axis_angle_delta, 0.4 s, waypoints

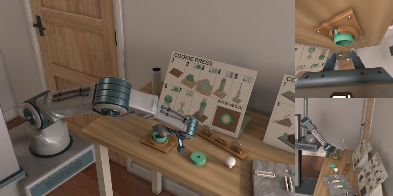R 434 -242 82, 29 80 -53, -94 34 0, 48. Base. Camera -410 -952 887, 63 58 -52, 67 -74 -3

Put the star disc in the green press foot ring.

position: -0.2 0.3 -0.9; rotation: 0.64 -0.21 0.74 1.8; gripper: 4.3
base: 0.0 0.0 0.0
